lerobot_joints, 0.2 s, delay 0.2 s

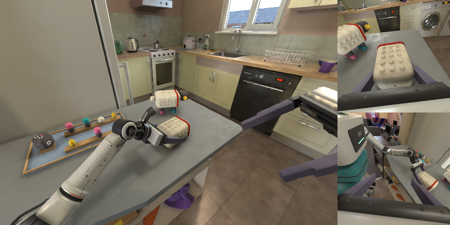R joints 5 64 35 120 -50 96 -37, 317 -259 241, 15 82 -54, 98 -18 1, 128. L joints 48 3 -41 76 -131 58 -18, 619 -120 31, 43 -69 -58, -85 -53 0, 102. Torso joints 372. Base. Camera 158 -17 452, 83 -16 -54, -19 -98 0
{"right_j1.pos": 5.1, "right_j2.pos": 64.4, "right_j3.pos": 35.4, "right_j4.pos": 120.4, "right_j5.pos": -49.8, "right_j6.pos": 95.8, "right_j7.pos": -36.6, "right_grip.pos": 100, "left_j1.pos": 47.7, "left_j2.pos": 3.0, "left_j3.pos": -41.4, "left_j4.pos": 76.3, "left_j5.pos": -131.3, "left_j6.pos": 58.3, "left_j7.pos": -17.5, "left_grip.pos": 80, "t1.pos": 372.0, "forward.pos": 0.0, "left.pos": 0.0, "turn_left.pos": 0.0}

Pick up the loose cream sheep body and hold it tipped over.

{"right_j1.pos": 5.1, "right_j2.pos": 64.4, "right_j3.pos": 35.4, "right_j4.pos": 120.3, "right_j5.pos": -49.8, "right_j6.pos": 95.8, "right_j7.pos": -36.6, "right_grip.pos": 100, "left_j1.pos": 50.1, "left_j2.pos": 2.7, "left_j3.pos": -39.9, "left_j4.pos": 76.7, "left_j5.pos": -128.6, "left_j6.pos": 62.4, "left_j7.pos": -14.9, "left_grip.pos": 72, "t1.pos": 372.0, "forward.pos": -0.2, "left.pos": 0.0, "turn_left.pos": 0.0}
